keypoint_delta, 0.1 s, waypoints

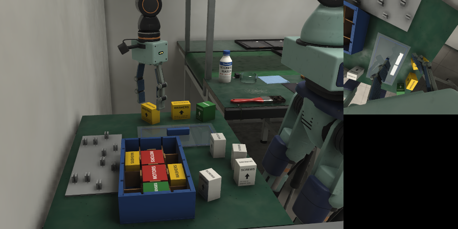R -64 347 939, 0 100 0, -72 0 70, 76. Camera 1217, 0 39 92, 100 0 0

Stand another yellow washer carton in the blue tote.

R497500553494500496508499508
